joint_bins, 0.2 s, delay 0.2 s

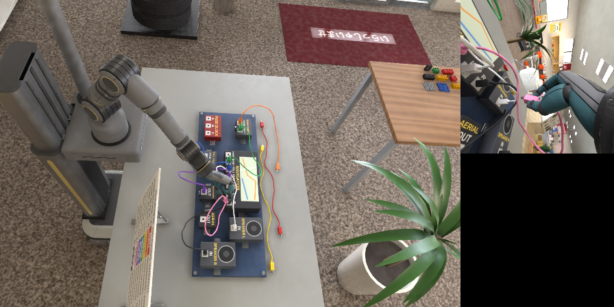R joints 33 24 5 119 21 -28 -55, 505 -286 178, 17 -61 -77, 95 -11 30, 1, tips 14 30 104, 13 50 105, 6 38 53. Torso joints 580. Base. Camera 409 -710 1184, 10 52 -85, 99 -1 11

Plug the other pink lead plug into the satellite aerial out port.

131 141 125 128 118 121 126 0 128 128 128 128 128 128 128 128 128 128 128 128 128
